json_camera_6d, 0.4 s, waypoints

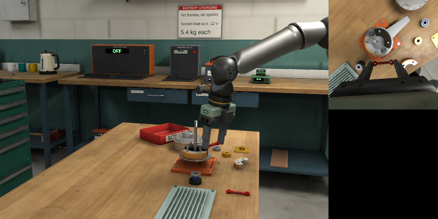R 150 100 1046, -10 95 30, 75 -13 65, 61. Camera 406, 0 -98 -21
{"arm": {"position": [0.150, 0.100, 1.046], "rotation": [-0.656, -0.291, 0.697, 0.749, -0.131, 0.650], "gripper": 0.061}}

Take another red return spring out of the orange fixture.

{"arm": {"position": [0.170, 0.120, 1.025], "rotation": [0.016, -0.337, 0.941, 1.000, 0.002, -0.017], "gripper": 0.051}}
